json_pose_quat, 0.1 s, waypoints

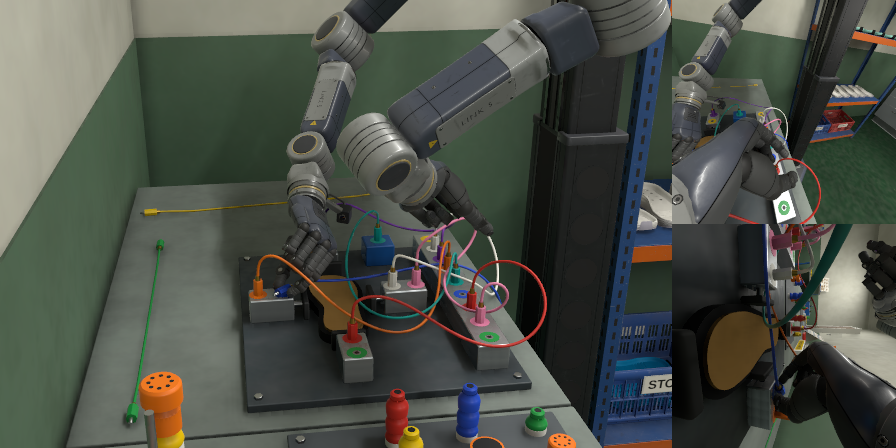R 432 260 62, 60 43 -67, -51 86 10, 6, tips 12 31 124, 16 62 125, 7 43 74, -9 40 66, -21 39 60. L 194 408 212, -72 -1 -70, 0 100 -2, 11, tips 15 -28 124, 15 -65 126, 6 -44 74, -10 -40 66, -21 -39 59. Base. Camera 505 1318 593, -13 -92 -38, -99 14 0
{"right": {"position": [0.432, 0.260, 0.062], "rotation": [0.374, -0.222, 0.888, 0.150], "gripper": 0.006, "thumb": [0.012, 0.031, 0.124], "index": [0.016, 0.062, 0.125], "middle": [0.007, 0.043, 0.074], "ring": [-0.009, 0.040, 0.066], "little": [-0.021, 0.039, 0.060]}, "left": {"position": [0.194, 0.408, 0.212], "rotation": [0.388, -0.002, -0.922, 0.009], "gripper": 0.011, "thumb": [0.015, -0.028, 0.124], "index": [0.015, -0.065, 0.126], "middle": [0.006, -0.044, 0.074], "ring": [-0.010, -0.040, 0.066], "little": [-0.021, -0.039, 0.059]}, "base": [0.000, 0.000, 0.000]}

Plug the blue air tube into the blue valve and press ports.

{"right": {"position": [0.433, 0.260, 0.061], "rotation": [0.373, -0.221, 0.888, 0.149], "gripper": 0.001, "thumb": [0.015, 0.035, 0.124], "index": [0.016, 0.060, 0.125], "middle": [0.006, 0.044, 0.074]}, "left": {"position": [0.196, 0.407, 0.211], "rotation": [0.387, -0.002, -0.922, 0.009], "gripper": 0.010, "middle": [0.006, -0.043, 0.074], "little": [-0.021, -0.039, 0.058]}, "base": [0.001, 0.000, 0.000]}
